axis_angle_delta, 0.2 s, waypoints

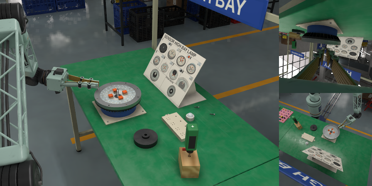R 692 -439 129, -49 -86 -12, 87 -50 3, 9. Camera -592 -102 913, 76 -36 -54, -43 -90 -1

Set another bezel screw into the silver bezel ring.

position: 0.0 0.0 -0.6; rotation: 0.90 -0.43 0.00 0.5; gripper: 0.0
